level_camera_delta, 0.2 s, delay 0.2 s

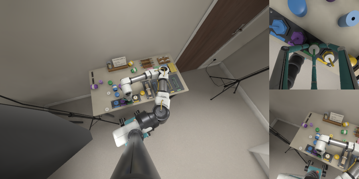R -66 981 261, 0 100 0, 95 0 31, 46, tips 0 -29 200, 26 15 200, -25 14 199. Camera 1017, 0 93 36, 100 0 0

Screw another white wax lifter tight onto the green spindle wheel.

R500500500500372500499t500500500i500500500m501500500
